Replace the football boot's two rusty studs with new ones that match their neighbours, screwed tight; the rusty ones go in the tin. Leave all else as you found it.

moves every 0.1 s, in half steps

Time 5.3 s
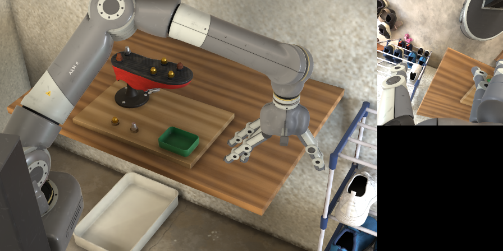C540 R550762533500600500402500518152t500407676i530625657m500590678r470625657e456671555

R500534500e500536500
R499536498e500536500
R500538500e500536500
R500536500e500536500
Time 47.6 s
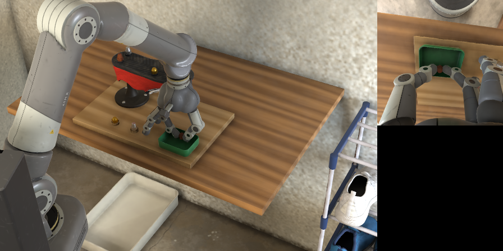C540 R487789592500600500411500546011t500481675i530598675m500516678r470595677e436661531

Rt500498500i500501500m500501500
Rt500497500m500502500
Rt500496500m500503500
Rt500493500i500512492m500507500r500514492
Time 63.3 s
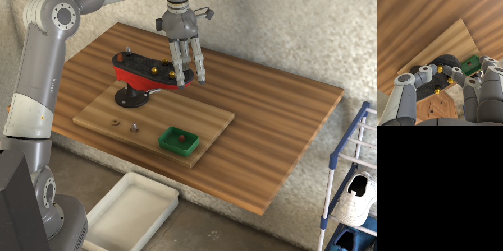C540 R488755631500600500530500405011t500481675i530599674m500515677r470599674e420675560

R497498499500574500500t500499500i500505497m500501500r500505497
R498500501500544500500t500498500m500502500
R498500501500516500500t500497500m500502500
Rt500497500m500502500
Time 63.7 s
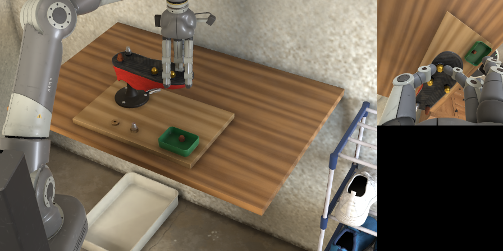C540 R487754631500600500493500400018t500478675i530604672m500518677r470604672e418676562

Rm500502499
R500500500500498500500
R502500499500476500500i500507496m500502500r500507496
R502500499500448500500t500499500i500513492m500503501r500513492
R502500499500422500500i500514490r500514490
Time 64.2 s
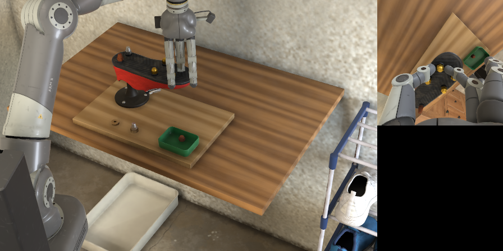C540 R487755631500600500513500401021t500476676i530611668m500521677r470611668e419675561

R503500501500402500500t500498500i500512491m500502501r500512491
R503500501500396500500i500508493r500508493
R500498500500396500500i500505496r500505496
R500498500500396500500i500503497m500501500
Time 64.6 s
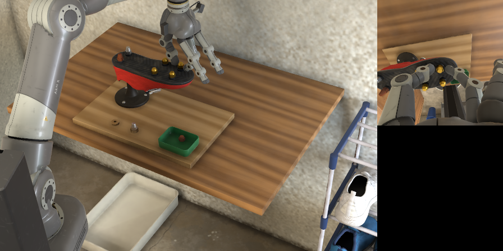C540 R488755631500600500579500439025t500475676i530623659m500522678r470623658e424673557

R500500500500398500500m500500501r500502498
R501500502500398500500t500504500m500496500
R501500502500398500500
R500498500500406500500t500504500m500495500
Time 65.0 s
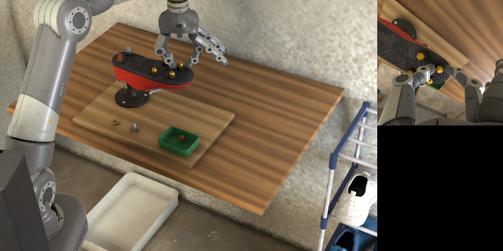C540 R488755632500600500599500514020t500477676i530624657m500520678r470625657e428672554

R500500500500420500500t500504500m500496500
R500500500500462500500t500505498i500498502m500492497r500498502
R500500500500520500500t500512495i500495504m500481491r500495505
R502500499500566500500t500514494i500493506m500479490r500493506
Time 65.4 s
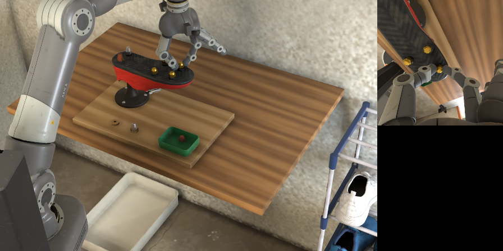C540 R488755632500600500592500540012t500479675i530622659m500515677r470623658e429672553

R501498497500592500500t500515494i500492506m500479490r500493506
R499498498500602500500t500517493i500492506m500476488r500492506
R499498498500604500500t500519493i500492506m500474488r500492506
R499498498500602500500t500518493i500492505r500492506
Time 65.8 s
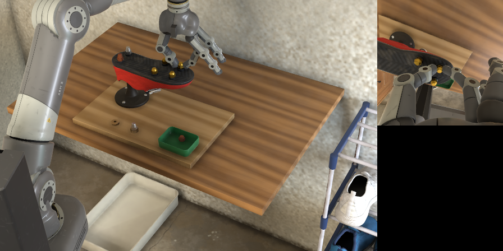C540 R488755632500600500594500467011t500481675i530613666m500514676r470614666e425673556

R497498499500602500500i500492505m500475488r500492505
R497498499500602500500t500515493i500492505m500476489r500493505
R497498499500604500500t500514494i500492505m500478490r500494503
R497498499500602500500t500509496i500496502m500485494r500497501
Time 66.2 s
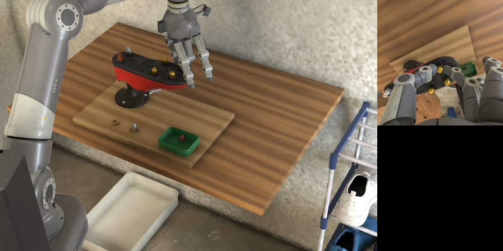C540 R488755631500600500542500409011t500481675i530603672m500515677r470605672e421675560

R497500499500588500500t500502499i500503498m500496499r500502499
R496500501500556500500t500499500i500506497m500501500r500505497
R498498501500498500500t500498500i500505497m500502500
R500500500500446500500t500497500m500503500r500502499
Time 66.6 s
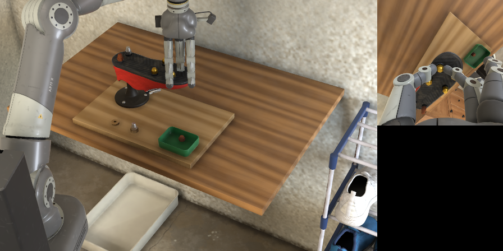C540 R488755631500600500501500400014t500480675i530606670m500517678r470607671e419676561

R500500500500412500500t500497500r500504497
R503500501500396500500r500504497
R503500501500394500500r500505497
R500500500502396499500m500500499r500504497
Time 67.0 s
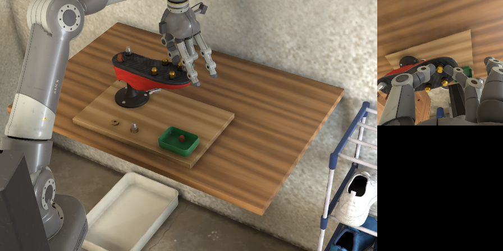C540 R488755631500600499571500430020t500477675i530607670m500520678r470604673e423674558

R500498500502398499500i500506497m500502500r500506496
R500498500500398500500t500503501i500518487m500497501r500519485
R501500502500396500500m500497501
R501500502500398500500t500504501i500510492m500496501
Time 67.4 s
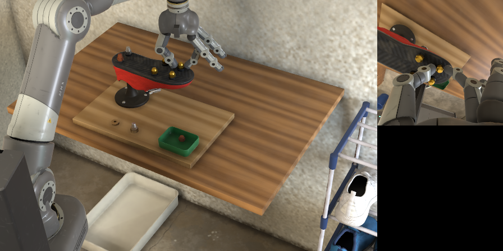C540 R488755632500600500600500502017t500478676i530621660m500518678r470616664e427672554

R500500500500412500500t500502499m500496498
R502500499500432500500t500510496i500496503m500485494r500503498
R502500499500484500500t500516493i500492506m500476489r500498502
R501500497500540500500i500493506m500480491r500493505
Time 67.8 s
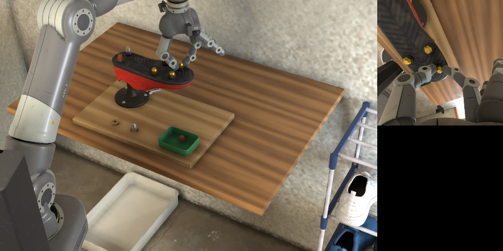C540 R488755632500600500589500546011t500480676i530620661m500514677r470620661e430672553

R499498498500578500500i500492506r500492506
R499498498500598500500t500514495i500492506m500482492r500492506
R499498498500604500500i500492506r500492505
R499498498500602500500t500513495i500492505m500483493r500492505
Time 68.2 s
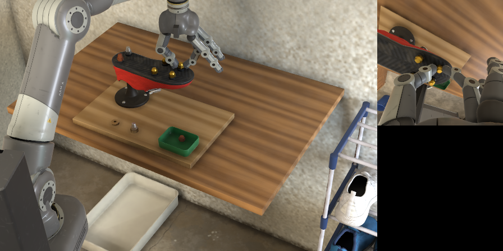C540 R488755632500600500598500478011t500480675i530611668m500515677r470610669e426672555

R499498498500602500500i500492505r500494504
R497498499500602500500t500512495i500493504m500483493r500493504
R497498499500604500500i500493504m500484493r500495503
R497498499500606500500t500511496m500485494r500498501
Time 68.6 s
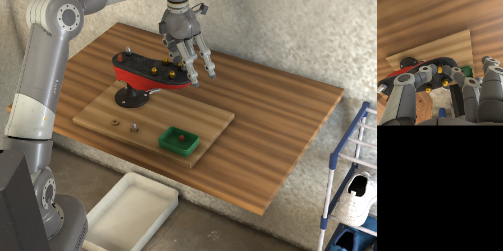C540 R488755631500600500553500415011t500480675i530602673m500515677r470602674e422674559

R496498499500598500500t500505498i500499500m500493497r500501499
R496500499500580500500t500499500i500504498m500499500r500503499
R496500501500534500500t500498500m500501500
R498500501500474500500t500497500m500502500
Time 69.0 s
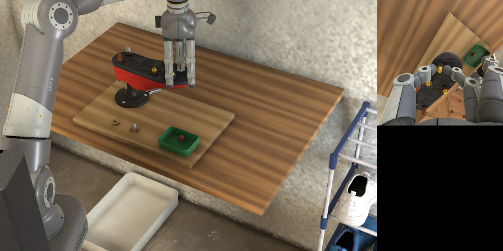C540 R488755631500600500500500400015t500479676i530604672m500517678r470605672e418676562

R500500500500428500500t500496500m500503500
R502500499500404500500t500497500r500499500
R503500501500396500500m500502500
R501500502501394502500i500501499m500502500r500502499
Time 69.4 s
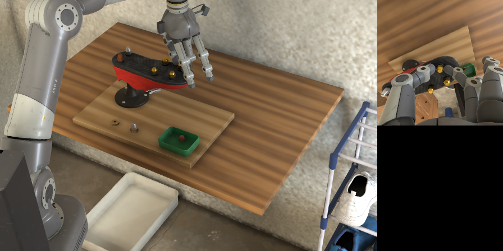C540 R488755631500600500562500422021t500476676i530604672m500520678r470603673e422674558

R500498500501396502500i500505496r500507496
R502498499500398500500i500512491m500502500r500511492
R500500500500398500500t500504500i500519486m500495500r500518486
R501500502500398500500m500495500
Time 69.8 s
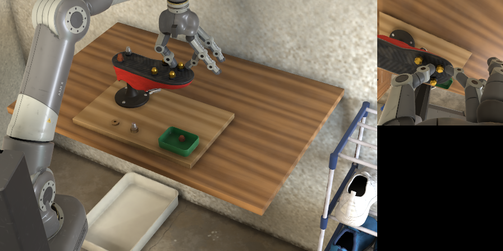C540 R488755632500600500598500480023t500476676i530612666m500521678r470611668e427672555

R501500502500404500500t500504500
R500498500500418500500t500501500m500497499
R500500500500450500500t500510497i500497503m500485494r500499501
R502500499500508500500t500517493i500493506m500474488r500494505
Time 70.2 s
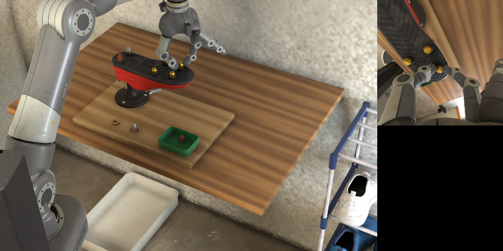C540 R488755632500600500588500548013t500479676i530624658m500515677r470624658e430672553

R499500498500558500500t500518492i500493506m500474487r500490508
R499500498500586500500t500518493i500492506m500476489
R499498498500600500500t500515494i500492506m500479490r500492506
R499498498500604500500i500492506m500480491r500492505
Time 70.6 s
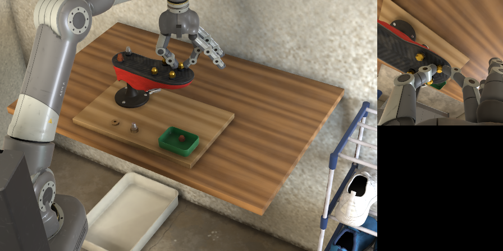C540 R488755632500600500600500501011t500480675i530615665m500514677r470615665e427672555

R497500499500602500500t500514495i500492505r500492505
R497500499500602500500i500494504m500481492r500492505
R497500499500604500500t500513495i500496503r500492505
R497500499500606500500i500495503m500481492r500492504
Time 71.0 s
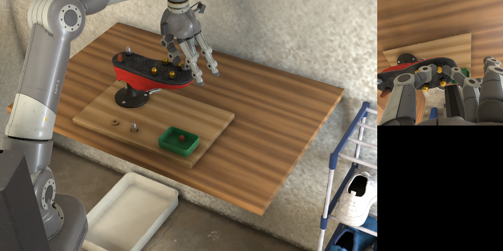C540 R488755631500600500563500422011t500480675i530607671m500514677r470604672e423674558

R496500499500604500500t500509497i500497501m500486495r500496502
R496500501500590500500t500503499i500500499m500495498r500502499
R496500501500570500500t500499500i500504498m500501500r500506497
R496500501500538500500t500498500m500502500
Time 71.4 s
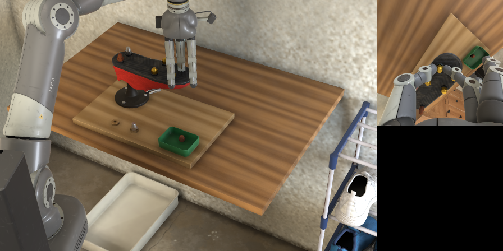C540 R488755631500600500504500400013t500480676i530604672m500516678r470601673e418676562

R496500501500512500500t500497500m500502500
R500500500t500496500m500502500
Rt500498500m500502499
Ri500501499
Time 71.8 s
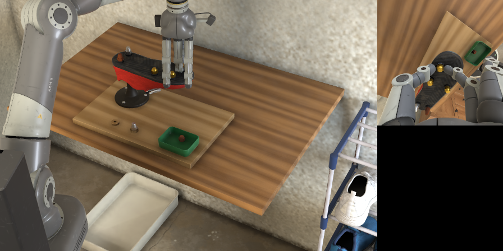C540 R487755631500600500493500400020t500476676i530607671m500519678r470605672e418676562

R500500500500494500500
R500500500500470500500t500499500i500507495m500503501r500509494
R502500499500442500500i500510492r500514490
R502500499500418500500i500511492r500514490
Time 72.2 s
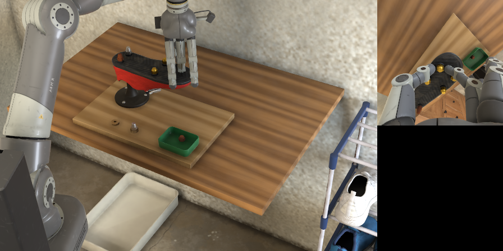C540 R487755631500600500516500401023t500476676i530612667m500522678r470612667e419675561

R502498499500400500500t500499500i500511491r500511492
R500498500500394500500i500508493m500501500r500507494
R501500502501396502500
R501500502501398502500i500503497r500503497
